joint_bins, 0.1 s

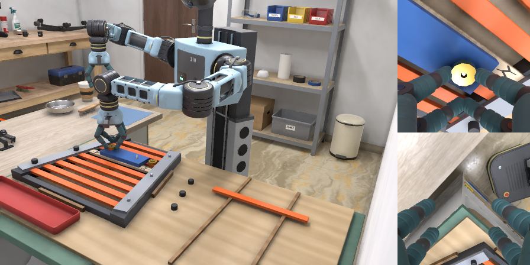R joints 112 64 -93 118 -74 100 75, 400 -241 198, 0 0 -100, -94 34 0, 60, tips 19 -38 131, 19 38 131, -19 37 131, -19 -38 131. L joints 83 31 -83 90 -91 91 28, 489 88 73, -5 -8 -100, 86 -51 -1, 19, tips 17 18 129, 19 -18 131, -19 -4 126, -19 4 125. Torso joints 658. Base. Camera 903 1178 587, -54 -75 -38, -82 57 4

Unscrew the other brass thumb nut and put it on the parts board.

128 128 128 128 128 128 128 137 128 128 128 128 128 128 128 128 128 128 128 128 128 128 128 128 124 127 172 11 128 128 128 128 128 128 128 128 128 128 128 128 128 128 128 128
